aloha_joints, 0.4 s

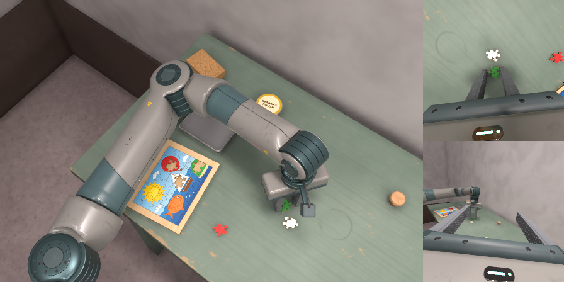R joints 74 30 -22 85 -62 75 -34, 659 -112 322, 6 100 -7, 100 -6 4, 128. L joints 93 59 -76 111 -82 105 -28, 539 351 13, 0 -1 -100, -99 -15 0, 36. Torso joints 463. Camera 354 32 995, 3 46 -89, 99 -12 -3
[1.631, 1.037, -1.324, 1.944, -1.431, 1.829, -0.489, 0.28, 1.284, 0.532, -0.386, 1.485, -1.077, 1.314, -0.585, 1.00, 0.463]

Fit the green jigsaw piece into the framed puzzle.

[1.633, 1.034, -1.325, 1.946, -1.436, 1.833, -0.486, 0.26, 1.283, 0.532, -0.386, 1.485, -1.077, 1.314, -0.585, 1.00, 0.463]
